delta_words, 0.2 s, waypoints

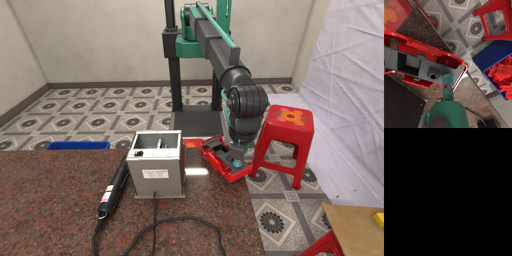R 115 409 383, 0 100 0, 91 0 -41, 40. Camera 465, -1 60 80, 100 3 0

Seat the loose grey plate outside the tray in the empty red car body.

R left 1 up 27 away 4 tipnear 3
